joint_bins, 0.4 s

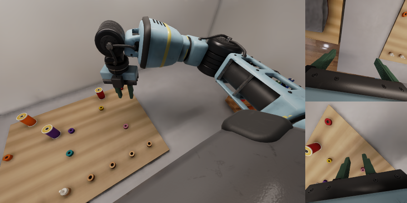R joints 118 26 -78 94 -92 101 -78, 530 -102 91, -1 0 -100, -56 -83 0, 34. L joints 64 109 -20 115 -70 94 -163, 352 507 181, 0 0 -100, 0 -100 0, 110. Torso joints 326. Base. Head -30 50. Camera 206 -38 422, 56 -32 -77, -50 -87 0

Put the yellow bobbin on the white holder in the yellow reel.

128 72 119 59 115 117 111 79 128 128 128 128 128 128 128 255 128 128 128 128 128 128
